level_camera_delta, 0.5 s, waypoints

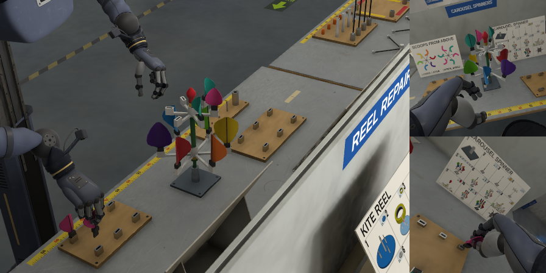R -322 1008 1186, 0 100 0, 83 0 -56, 0, tips 15 41 124, 24 51 125, 7 51 125, -10 40 58, -21 40 53. L -215 929 1659, -17 91 -39, -92 0 40, 33, tips 15 -23 125, 23 -70 125, 6 -71 125, -10 -41 66, -22 -39 60. Base. Camera 1139, -3 55 83, 100 5 0

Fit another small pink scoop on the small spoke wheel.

R535406543499501498500t502515493i498492496m499493497r500501498l500501499 L500500500t500500500m500500501r500500500l500500500 B500500500
